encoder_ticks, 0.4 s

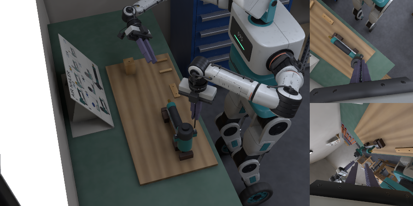R joints 87 48 -89 75 -20 72 52, 510 -99 252, -15 94 -31, -70 -32 -63, 26. L joints 131 50 -114 101 116 -94 95, 434 263 264, 0 0 -100, -75 66 0, 3. Torso joints 392. Base. Camera 817 1168 1487, -16 -63 -76, -96 27 -3
3033,2596,1038,2902,1816,2871,2640,26,3542,2617,752,3197,3373,975,3130,3,392,0,0,2048

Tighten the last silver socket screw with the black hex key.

3033,2596,1038,2902,1816,2871,2640,26,3540,2619,750,3198,3374,979,3167,4,392,0,0,2048
